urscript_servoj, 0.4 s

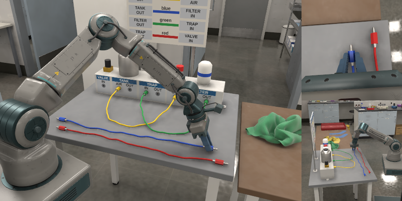R joints -5 59 -54 101 60 28 -2, 527 -368 862, 11 -41 -91, -96 -27 0, 16. Torso joints 531. Base. Camera -237 -601 1450, 75 48 -46, 54 -84 1
servoj([-0.0873, 1.0286, -0.9422, 1.7685, 1.0523, 0.4972, -0.0317])
rq_move(217)
set_torso([0.531])
set_base([0.000, 0.000, 0.0000])

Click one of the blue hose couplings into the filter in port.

servoj([-0.0841, 0.8779, -0.9068, 1.7989, 1.0106, 0.4989, -0.2737])
rq_move(254)
set_base([0.000, 0.000, 0.0003])
